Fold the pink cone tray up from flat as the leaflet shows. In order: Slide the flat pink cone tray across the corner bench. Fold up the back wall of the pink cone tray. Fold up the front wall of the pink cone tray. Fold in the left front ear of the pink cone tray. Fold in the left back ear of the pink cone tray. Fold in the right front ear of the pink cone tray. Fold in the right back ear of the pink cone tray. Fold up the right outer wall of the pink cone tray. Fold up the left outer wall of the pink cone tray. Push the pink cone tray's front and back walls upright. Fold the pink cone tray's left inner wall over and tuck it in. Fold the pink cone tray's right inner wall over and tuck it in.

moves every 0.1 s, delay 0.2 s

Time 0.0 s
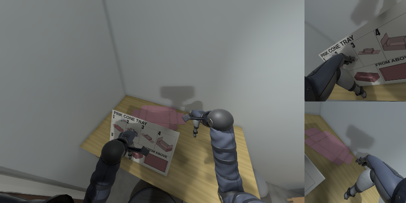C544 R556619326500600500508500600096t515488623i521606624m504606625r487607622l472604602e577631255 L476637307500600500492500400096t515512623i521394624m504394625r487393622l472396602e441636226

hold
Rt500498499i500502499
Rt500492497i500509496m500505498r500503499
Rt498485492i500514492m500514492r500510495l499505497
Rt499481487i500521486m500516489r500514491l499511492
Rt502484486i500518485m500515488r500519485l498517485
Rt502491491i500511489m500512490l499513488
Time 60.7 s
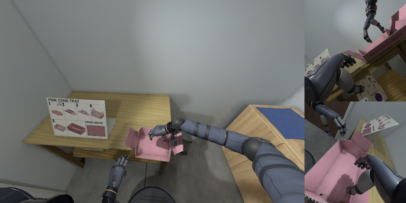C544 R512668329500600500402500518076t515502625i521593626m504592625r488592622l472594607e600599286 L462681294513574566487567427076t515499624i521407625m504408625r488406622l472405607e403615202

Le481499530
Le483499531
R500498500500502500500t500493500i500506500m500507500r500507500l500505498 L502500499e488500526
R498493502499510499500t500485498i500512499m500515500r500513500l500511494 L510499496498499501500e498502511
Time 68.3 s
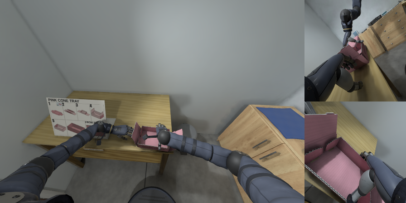C544 R513674334500600495497505600096t515463606i521630607m504630608r488631605l470624585e588615278 L464674336547588499412547503053t515487624i521419625m504419625r488418622l473416610e398612273

L515477503499505495500
L519481501499504497500
L523488499500504500500m500497500
Ri501499502 L524498498500504502500i500497500
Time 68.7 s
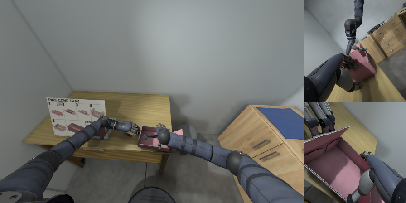C544 R514674334500600495497505600096t514463606i520630607m504630608r488631605l470624585e588615278 L473665337553585494416553509051t515487624i521422625m504421625r488418622l473416610e400611277

L523508498500503504500i500495501m500497501
Rt501502502i502498502 L519514498501501508500i500494501m500497501
R500503501 L513516498502500513500
Rt502502502 L509513499503500516500i500500499
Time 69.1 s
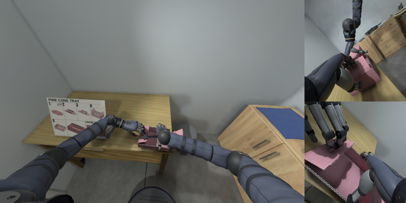C544 R514674334500600495497505600096t515463606i521630607m504630608r488631605l470624585e588615279 L481667336547588493413547513053t515487624i521418626m504419625r488418622l473416610e404612280

Ri501498501 L507509499503500517500i500502500e497489511
L505507500503500518500
L505507500503500518500
L505507500502499517500m500501500
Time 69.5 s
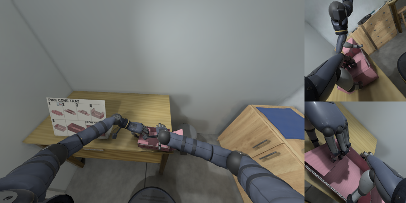C544 R514674335500600495497505600096t515463606i521630607m504630608r488631605l470624585e588615279 L484672335523597497404523515054t515487624i521419626m504417625r488418622l473416610e404608285

L504506500502499515500
L502504500502500509500
L500502500m500501500
Ri500498501 Lm500501500
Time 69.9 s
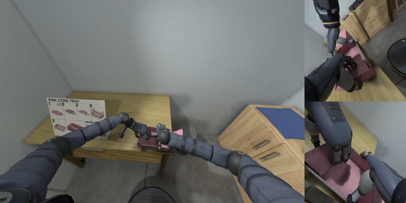C544 R514674335500600495497505600096t515463606i522630607m504630608r488631605l470624585e588615279 L485674335502600500401502515054t515487624i521419626m504418625r488418622l473416610e406605290

Li500500499m500502500
Rt500502502 L499502501t500496500m500501500r500504500l500502500
L496504501500503501500t500488500r500512500l500510500
L493506501500505502500t500488500m500501500r500512500
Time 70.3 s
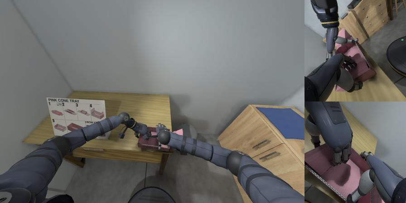C544 R514674335500600495497505600096t515463606i521629607m504630608r488631605l470624585e588615279 L485674335502600500401502515053t515486624i521419625m504418625r488419622l473417610e406606290

L493508501500504502500t500490500i500500501m500501500r500512500l500509499
L493509501t500496499i500504500m500502499r500499499l500498499
L495508501
L496506501t500498499i500506500m500504500r500499499l500498500
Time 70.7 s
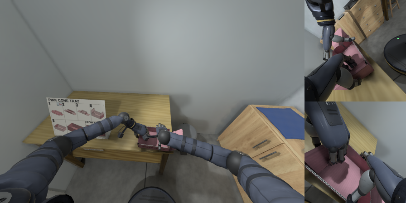C544 R513674334500600495497505600096t515464606i521630607m504630608r488631605l470624585e588615279 L482677336500600500402500520040t515474624i521420625m504419625r487428622l473427609e407606290

Rt500502501i500499500 Lr500501500
Lt500498500i500504500r500501500
Lt500498500i500504500m500502500l500502500
Rt500503502i500499501 Lt500498500m500502500r500501500l500502500
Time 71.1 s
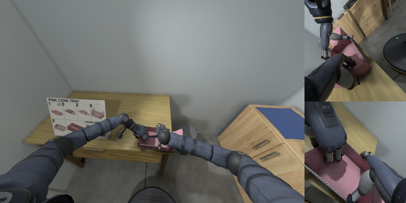C544 R514674334500600495497505600096t515463606i521629607m504630608r488631605l470624585e588615279 L481679336500600500402500520035t515473623i521423625m504422625r487426621l473424609e407606290

Lt500498500i500504500m500502500l500502500
Lt500498500i500504500m500502500l500502500
L499500501t500498500i500505500m500502500
Ri499499501 L497499501t500498500m500502500l500502500
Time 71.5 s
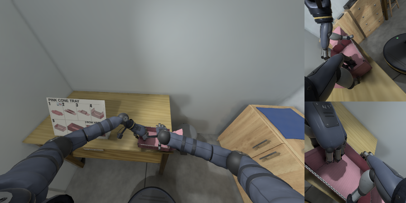C544 R514674335500600495497505600096t515463605i521630607m504630608r488631605l470624585e588615279 L481679336500600500402500520030t516470623i521425626m504425625r487427621l473427609e407606290

L496499501t500498500i500505499m500502500l500502500
Rt500504503 L498499501t500498500i500506499m500502500l500502500
Lt500498500m500503500l500502500
hold
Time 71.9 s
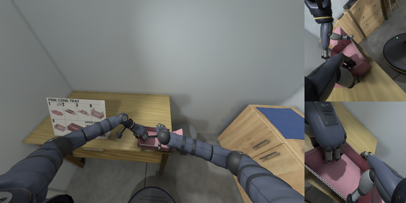C544 R513674334500600495497505600096t515463605i521630607m504630608r488631605l470624585e588615279 L480678336500600500402500520027t516468623i521426626m504426625r487427621l472429609e406606289

Lt500497499i500506499
Lt500495499i500506499m500503499r500501500l500501500
Lt500494498i499507499
Ri500498502 L499499501t500494498m500503499l500501500
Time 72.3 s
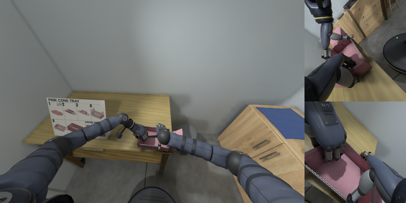C544 R513674334500600495497505600096t515464606i521630607m504630608r488631605l470624585e588615279 L480678336500600500402500520023t516467623i521428625m504428625r487428621l472431609e406606290

Rt499504503 Lt500493498i500507499r500501500l500501500
Lt501492498i500508499
Lt501491497i500509498m500503499r500501500l500501500
Lt501490497i499510498m500504499r500501500l500501500
Lt501489496i499511497m500505499r500502500
Rt499503503 Lt501488496l500501500
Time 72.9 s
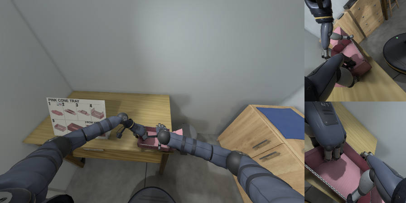C544 R513674334500600495497505600096t515464606i521630607m504630608r488631605l470624585e588615279 L480678336500600500402500520021t516465623i521429626m504430625r487429621l472432609e406606290

L499499500t501486495i500511497r500502500
Lt501485495r500502500
L499499500t502484494i500512497m500504499
Lt502484494m500505499r500502500
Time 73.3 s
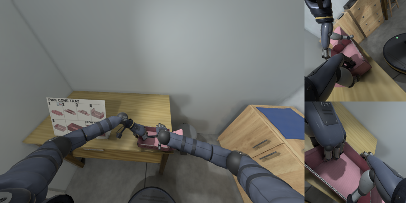C544 R513674334500600495497505600096t515464606i521630607m504630608r488631605l470624585e588615279 L480678336500600500402500520019t516465623i521430625m504431625r487431621l472433609e406606289

Ri500497501 Lt502483494i500513497r500502500l500501500
Lt502482493i499514497m500506499r500503499
Lt502480492i499515496m501506498
Lt502479492i499516496m501507498
L499499501t502478491i500517496m500508498l500501500
Rt500503502 Lt502477490i500517495
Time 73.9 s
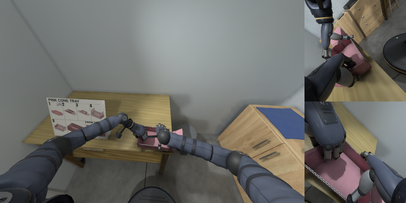C544 R513674334500600495497505600096t515464606i521629607m504630608r488631605l470624585e588615279 L480678336500600500402500520018t516464623i521431625m504431625r487433621l472434609e406606289

Lt502476489i499518494m500508497
Ri500499502 L499499500t502474488i499519494m501509497l500501500
Rt499503502
Lt503474488i500518495r501502500
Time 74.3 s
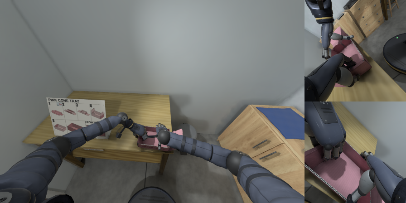C544 R513674334500600495497505600096t515464606i521629607m504630608r488631605l470624585e588615279 L479678336500600500402500520015t515463623i521432625m504433625r487434621l472435609e405606289

Lt504474488i499518495m500507498l500501500
Lt504474487i499517494m500506498r500502500l500502500
Li499517494m500507498r500502500
Rt502503503 L502498500t504475486i500518493r500502500l501502500
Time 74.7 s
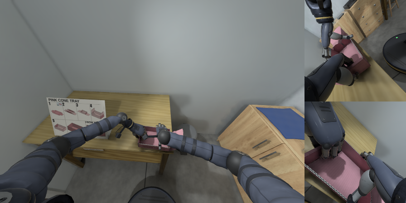C544 R514674335500600495497505600096t513464606i521630607m504630608r488631605l470624585e588615279 L479678336500600500402500520004t515456621i521437625m504438624r488436621l472436609e406606289

Ri501497501 Lt504474486i500519493m500508497r500503500
Lt504472485
R500503500t502503502 Lt504471484i498520492m500508497r500503499l500501500
Lt505469483i498521492m500509497r500503499
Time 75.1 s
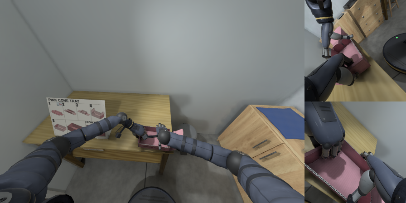C544 R514674335500600495497505600096t514464606i521630607m504630608r488631605l470624585e588615279 L479678336500600500402500520003t516457622i522438625m504439624r488439621l473438609e405605289

Rt503503503 L501500500t504471484i499520492l500501500
L501504500t503478489i500516494m500507497r500502500
L501508499t502484493i499512496m500505498r500501500
Rt502503502 L501510499t501489496i498510497m500503499
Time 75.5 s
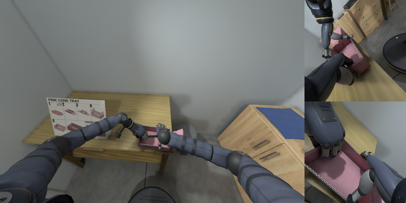C544 R514674334500600495497505600096t515464606i521629607m504630608r488631605l470624585e588615278 L479678336500600500402500520003t516457622i522438625m504439624r488439621l473439609e406606289

Rt501503502 L500512499t501492497i498507498m500502499
Ri501499502 L500512499t501494498i499506498m500501499r500499500
Lt501494498i500504499m501500500
Lt500495498i500503499
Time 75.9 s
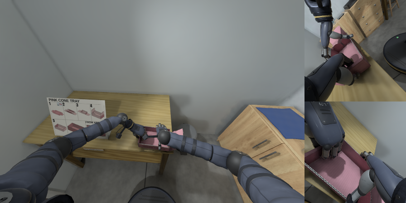C544 R514675335500600495497505600096t516464607i521629607m504630608r488631605l470624585e588615279 L479680337500600501402500520005t516459623i521439625m504439624r488440621l473439609e407607290

Ri500498501 Lt499496499
Rt500503502 L499504499t500497499i500502499
L499501499t500499500i500501500
L500495499t501501500i500499500m500499500r500499500l500499500
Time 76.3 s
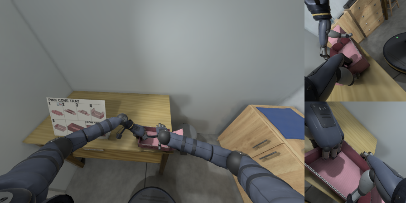C544 R514674335500600496497504600096t516464606i521630607m504630608r488631605l470624585e588615279 L479681337500600501402500520006t516460623i521439625m505439624r488438621l473439609e407607289

L500484499t501502500i500498500m500498500r500497500l500497500
Rt500503502 L501474500t500503500i500497500m500496500r500496500l500496500
L501471501t500507500i500495500m500494500r500494500l500493500e491487505
Ri500499501 L498473500t499518501i500486501m499486501r500488501l499485500e490486504
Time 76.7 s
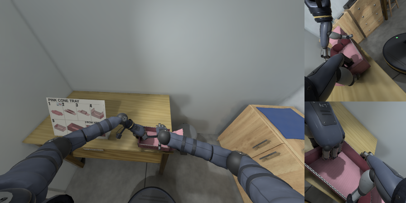C544 R514674334500600495497505600096t515464606i521629607m504630608r488631605l470624585e588615278 L479676336500600500402500520010t516462623i521437625m505437624r488437621l473438609e404605289

L489476502t499518501r500489501l500487500
L483482504499499500500i500492500r500492500l500490500
L485496508499497500500t500506500
L491509510500495500500
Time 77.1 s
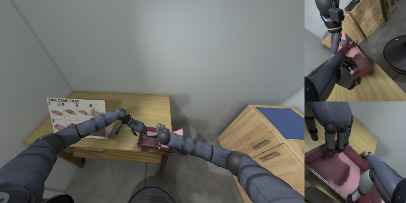C544 R513675334500600495497505600096t515464606i521630607m504630608r488631605l470624585e588615278 L476665337500600500402500520040t515480624i521424626m504424625r488424622l472423609e399599290

L497516507
Rt500502502 L500516502t500501500
L498516501
Ri500498501 L497513501i499497501m500498501
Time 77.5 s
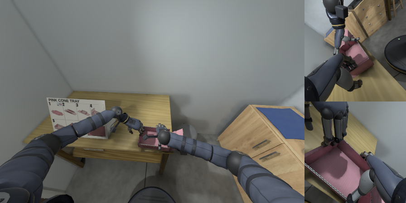C544 R514675335500600496497504600096t515464606i521630607m504630608r488631605l470624585e588615279 L474666340501600500401501515043t515483624i522425624m504424624r487422621l472420609e400601290

Rt500501501 L497507501i499496502m500497502
R499499502 L497498501
R499488502500499500500e503494506 L498485501
R498476503e504490510 L500477500
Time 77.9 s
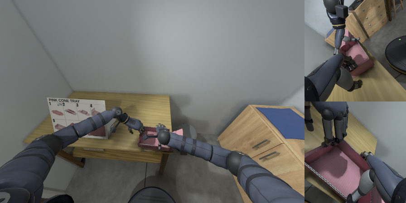C544 R514675335500600495497505600096t515464606i521630607m504630608r488631605l470624585e588615279 L474666340501600500401501515045t515483624i521424625m504423625r487422621l472420609e399600289

R499467503501499500500t500499500 L500483499i500501499
R500468502t500499499i500501500 L499495498500500500500m500501499
R501481502501500500500
Rt500499499i500501499
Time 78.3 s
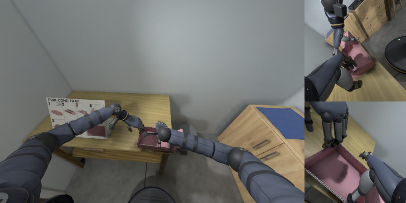C544 R513663335500600496496504600096t515465607i521629608m504630608r488631605l470624585e590610282 L473659339500600500401500515046t515484624i521422625m504422626r487422621l472420609e397597289

hold
L501500500
hold
hold
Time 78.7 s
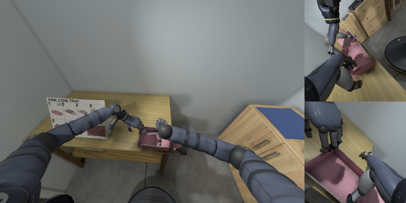C544 R513661336500600497496503600096t515464607i521630607m504630608r488631605l470624585e590610282 L473659339500600500401500515046t515484624i521422625m504423625r487422621l472420609e397597289

hold
hold
R515495496502493502500t500505504i500494505m500494505r500494505l502494506 L509500498
R531489492504486503500t500512509i500488510m500488510r500488510l502489511 L518500496
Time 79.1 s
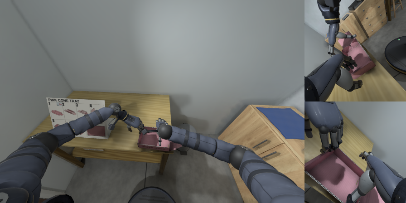C544 R513661336500600497496503600096t515464606i521630607m504630608r488631605l470624585e590610282 L473659339500600500401500515046t515484624i521422625m504423625r487422621l472420609e397597289

R539487490505483504500t500511509m500488510r500488510l502488511 L522500494
R539487489504483504500t500509507i500488509m500487509r500488509l500488509e550473477 L522500495
R537487490504483504500t500506504i500488508m500487508r500487508l500488508e547469476 L521501496
R535488491504483504500t500504502i500487507m500487505r500486506l500489506e542468473 L519502496
